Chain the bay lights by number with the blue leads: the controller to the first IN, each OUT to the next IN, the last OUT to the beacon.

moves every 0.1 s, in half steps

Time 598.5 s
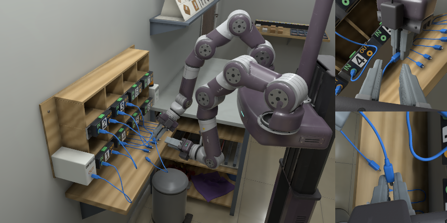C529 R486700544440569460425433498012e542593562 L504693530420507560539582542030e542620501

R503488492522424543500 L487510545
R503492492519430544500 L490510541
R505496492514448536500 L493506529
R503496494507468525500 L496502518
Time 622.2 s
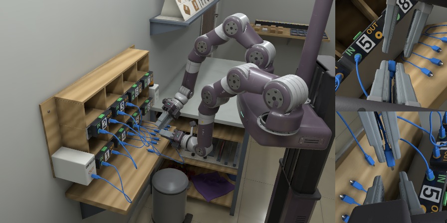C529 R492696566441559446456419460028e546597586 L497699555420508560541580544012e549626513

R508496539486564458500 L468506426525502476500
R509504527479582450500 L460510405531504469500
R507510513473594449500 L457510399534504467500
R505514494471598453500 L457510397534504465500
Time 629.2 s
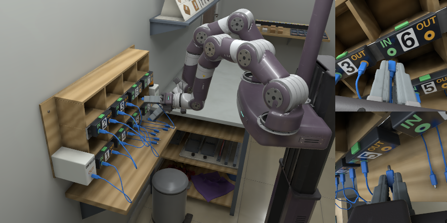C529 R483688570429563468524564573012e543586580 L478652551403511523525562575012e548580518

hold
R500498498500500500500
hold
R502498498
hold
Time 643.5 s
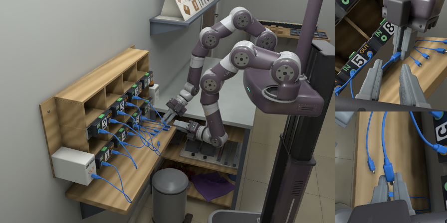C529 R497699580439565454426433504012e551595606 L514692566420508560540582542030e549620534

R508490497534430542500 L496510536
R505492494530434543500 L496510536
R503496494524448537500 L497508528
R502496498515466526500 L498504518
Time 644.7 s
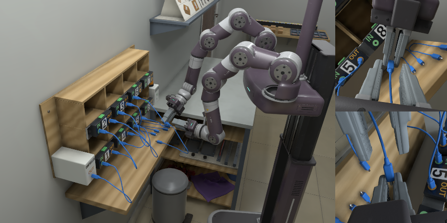C529 R498698579444558440461418458012e552599612 L513695573420508560540582542030e552622543

hold
hold
L502500498
hold
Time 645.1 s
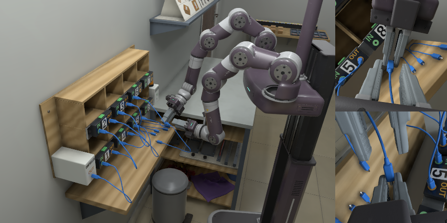C529 R498698579444558440461418458012e552599612 L513695573420508560540582542030e552622543

L502498498
L500498500
L488504503
L473510507500500500492
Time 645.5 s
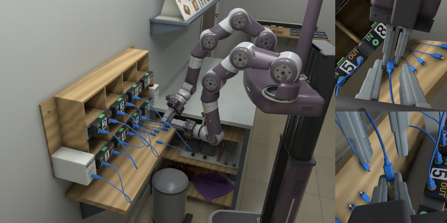C529 R498698579444558440461418458012e552599612 L511696574420508560540582542029e552622542

L465512510
L462514512500500502500
L473508509
L490502503
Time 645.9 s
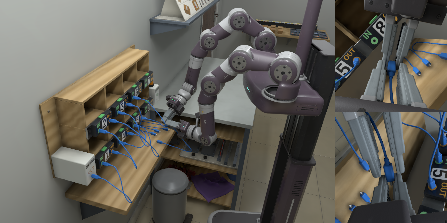C529 R498698579444558440461418458012e552599612 L504698576420507560539582542022e551625541

L500500500
hold
hold
L502498498500500500478
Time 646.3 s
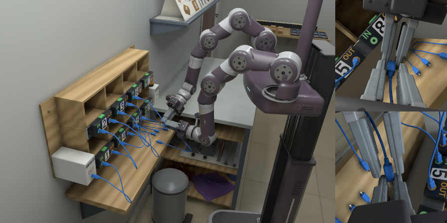C529 R498698579444558440461418458012e552599612 L504698576420507560539582542019e551625542

hold
hold
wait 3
R500498498500500500516
hold
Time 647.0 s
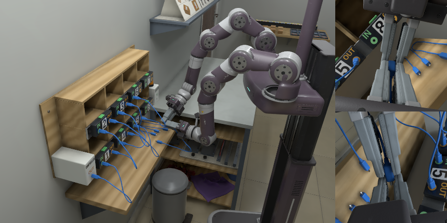C529 R498698579444558440461418458027e552599612 L504698576420508560539582542012e551625541

hold
hold
R504496504
R502490516502502502500
R501486528504508500500 L499498494502500498500
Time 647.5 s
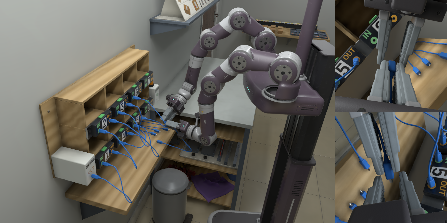C529 R498698581443558441461418458028e552599613 L504698576420508560539582542012e551625541

R502484538503520494500 L494500481505500492500
R503488543498538486500 L484502460514502485500
R505494543491564473500 L471506433522502478500
R506502535482584466500 L461508411529504471500
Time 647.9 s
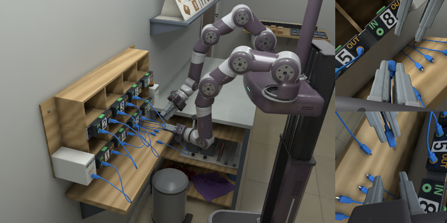C529 R498696590436563457442423473028e554592613 L500699568421510561547573549012e547625532

R506508519475596467500 L457510399534504465500
R504512500469602474500 L455510397534504465500
R502516480463602484500 L456508401532504467500
R502520466458602496500 L463506414529504471500
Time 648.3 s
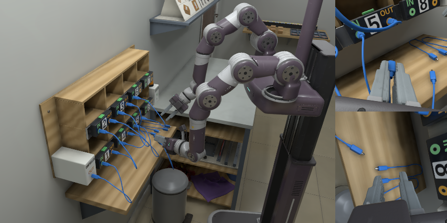C529 R498698590429570490432437539028e556590599 L490702547427513567564545562012e542626508

R501522458455600507500 L474504439520502478500
R501522456454598517500 L486502464511500487500
R503522456456598519500 L495500487505500494500
R504522458454598517514
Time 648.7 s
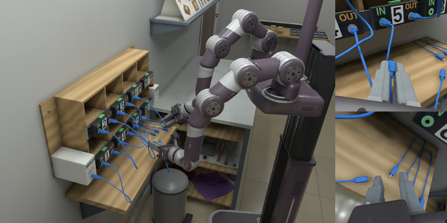C529 R498703581427565520486458589028e559599579 L486703537429513569569531565012e543628500

R509526455451598507500 L502498502
R511528453450598499500
R513528453452598495500
R515526457458588496500
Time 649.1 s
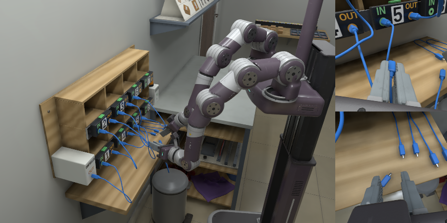C529 R499709571449575541553491584042e557605566 L486703537429514569569531565012e543628500

R513518469472566497500
R510510483486540499500
R507502495494518499500
hold
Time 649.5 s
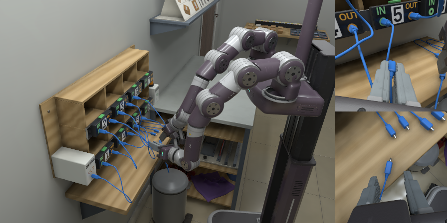C529 R501712566465582545578500562042e556609564 L486703537429514569569531565012e543628500

R502498502
hold
hold
hold
hold
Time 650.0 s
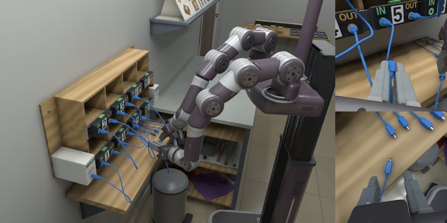C529 R501712566465582545578500562042e556609564 L486703537429514569569531565012e543628500

R503498506 L504496504
L503496506
hold
hold
hold
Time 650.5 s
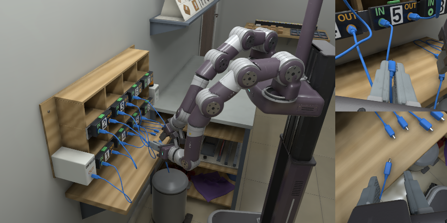C529 R501712566465582545578500562042e555609564 L486703538429514569569531565012e542627500

R491520511500506502486
R478540518500514502500
R474550521500516500500
R474548519500514500500
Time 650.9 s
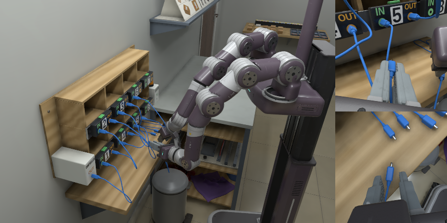C529 R497719569468582548583500556028e555621567 L486703538429514569569531565012e542627500

R484534516500508502500
R497514510
R502504504500500502500
hold
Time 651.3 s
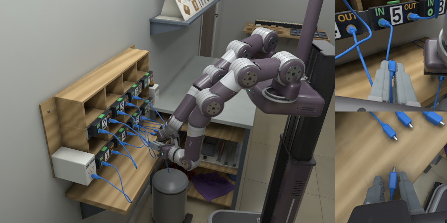C529 R495723570469582549585501552028e556629569 L487703538429513569569531565012e542627500

hold
R502504504500500498472
hold
R503504506
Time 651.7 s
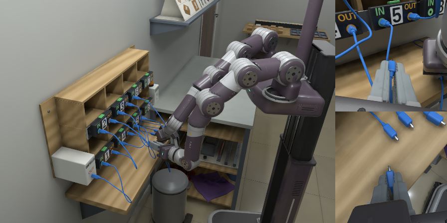C529 R494723570470582549585500552012e556630569 L486703538429514569569531565012e542627500

hold
hold
hold
hold
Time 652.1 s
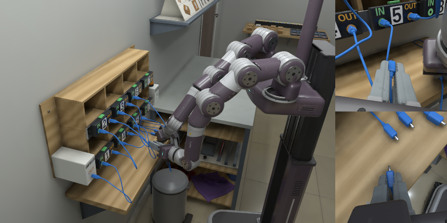C529 R494723570469582549585500552012e556630569 L486703538429513569569531565012e542627500

hold
R507496507500500500500 L514498498
R509486507500498500500 L531498491
R509468509502488502500 L556496484
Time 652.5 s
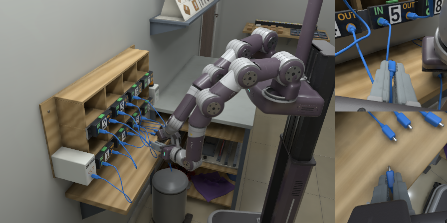C529 R495722571469582549585500553012e555627569 L489703537429514569569531565012e543627499

R506454515506476503500 L579494478
R501444530512458503500 L593484480
R491438547519444508500 L594472490
R484422559520450518500 L577450512500498502500
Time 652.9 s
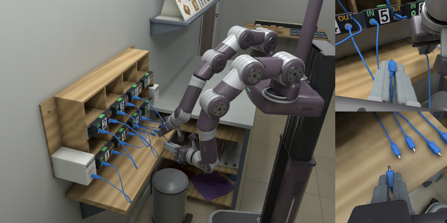C529 R494712577452576544566498575012e554609570 L507700533428514568569531566012e546623492

R477404560517462530500 L557430532498494504500
R475390560508476541500 L535418546493490505500
R476386554497482546500 L523412553491486507500
R480384538487484545500 L518412554489482509500
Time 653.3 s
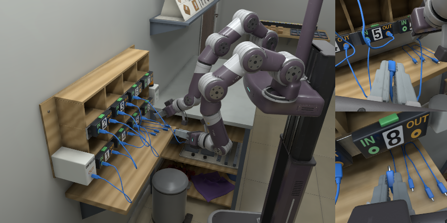C529 R489690589426558535548508587012e558594580 L515684541423515562563536569012e543609502

R486384521480482540500 L517412552489480509500
R491384505473482529500 L517412552489480511500
R494388495470482517500 L515412552487480511500
R497394492470484503500 L502414553487480511500
